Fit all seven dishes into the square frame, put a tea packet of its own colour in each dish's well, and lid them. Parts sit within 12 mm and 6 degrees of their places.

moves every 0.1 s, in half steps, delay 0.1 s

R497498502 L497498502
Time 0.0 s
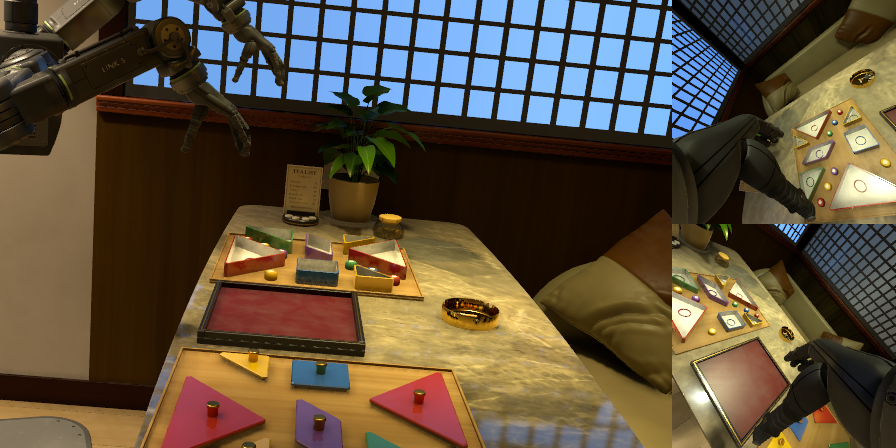C513 R453554603500600500594500535080t513490603i518589604m503590605r489590602l476588586e376543556 L461530700500600500406500465081t513510603i518411604m503410605r489410602l476412586e380481741

B502499496
B506495486
B512490472
B518485459
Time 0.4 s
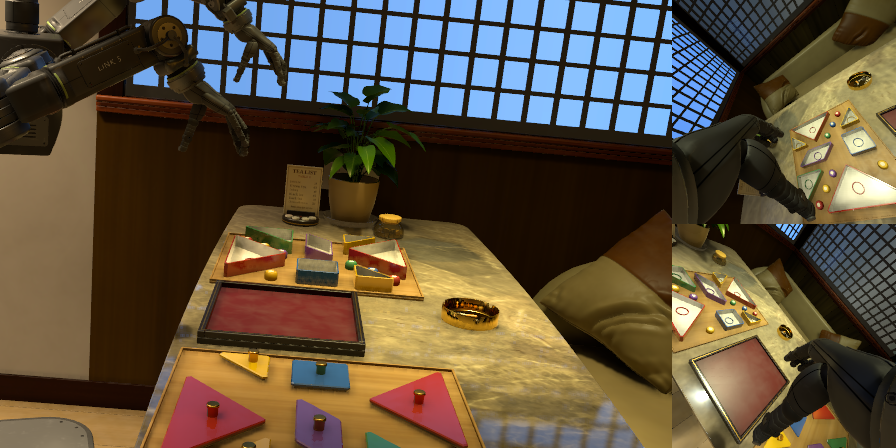C513 R452554598500600500595500531080t513490603i518589604m503590605r489590602l476588586e374543553 L464530694500600500405500469081t513510603i518411604m503410605r489410602l476412586e386481738

B523480447
B527476438
B530474431
B531472426
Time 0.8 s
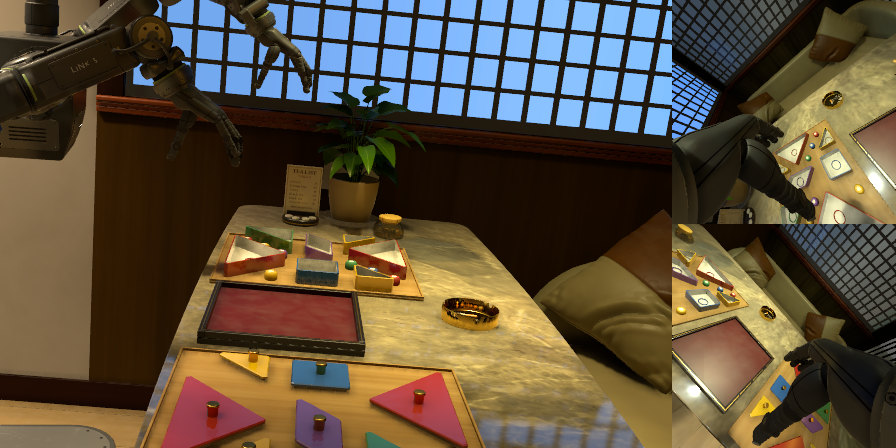C513 R451555571500600500599500514080t513490603i518589604m503590605r489590602l476588586e366543541 L480530663500600500401500486081t513510603i518411604m503410605r489410602l476412586e410481721

B532471424
B531472425
B530473429
B527476436
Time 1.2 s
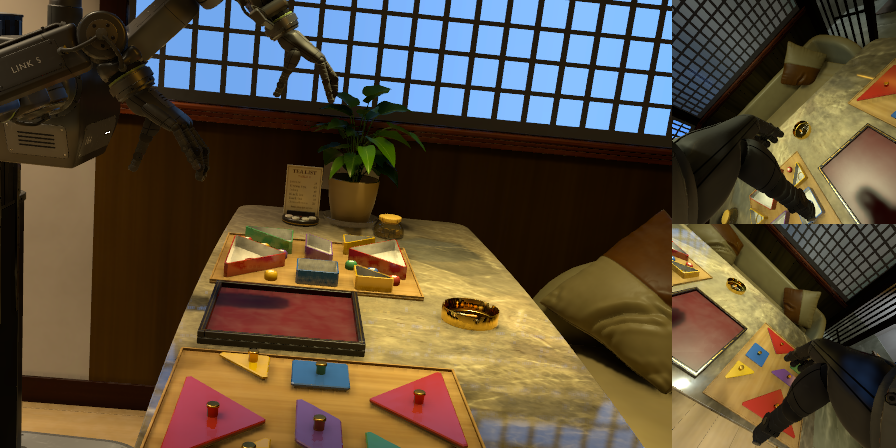C513 R441555539500600500600500491080t513490603i518589604m503590605r489590602l476588586e351543529 L490530623500600500400500509081t513510603i518411604m503410605r489410602l476412586e434481695

B524479445
B519484456
B514489468
L497498507 B507494482
